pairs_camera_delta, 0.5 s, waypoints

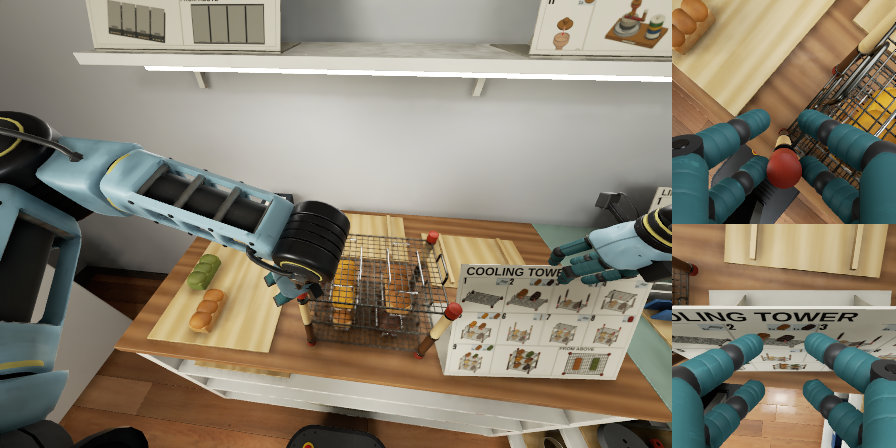R 447 87 423, 1 53 85, 100 1 -1, 26, tips 18 -21 131, 19 21 131, -19 21 131, -19 -22 131. L -76 110 430, -23 41 88, 83 -39 40, 17, tips 18 17 131, 19 -17 131, -19 -17 131, -19 18 131. Base. Head 6 44. Camera 1519, 0 -72 -69

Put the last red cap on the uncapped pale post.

R: position x=+0 y=+0 z=+0 thumb thumb_x=+0 thumb_y=+0 thumb_z=+0 index index_x=+0 index_y=+0 index_z=+0 middle middle_x=+0 middle_y=+0 middle_z=+0 ring ring_x=+0 ring_y=+0 ring_z=+0 | L: position x=+1 y=+9 z=+8 rotation rx=+0.0 ry=+0.0 rz=+0.0 grip=+1 index index_x=+0 index_y=+0 index_z=+0 middle middle_x=+0 middle_y=+6 middle_z=-1 ring ring_x=+0 ring_y=-8 ring_z=-2 | base forward=+0 left=+0 turn_left=+0.0 | head pan=-0.1 tilt=+0.0
